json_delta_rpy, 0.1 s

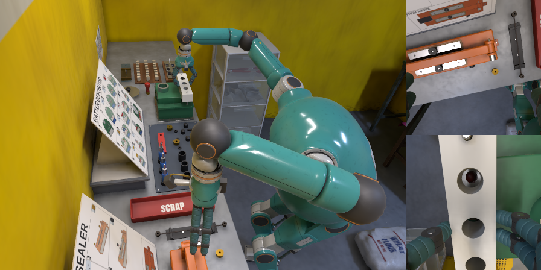R 546 -425 143, -1 -1 -100, 96 28 -1, 44, tips 0 -31 145, 12 30 147, -12 30 147. L 394 464 301, 0 0 -100, 0 -100 0, 126, tips 0 75 145, 12 -74 147, -12 -74 147. Base. Camera 397 858 862, 2 -78 -63, -99 -8 7

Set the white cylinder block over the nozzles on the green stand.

{"right": {"position": {"x": 0.0, "y": -0.1, "z": -2.8}, "grip": 0.23}}
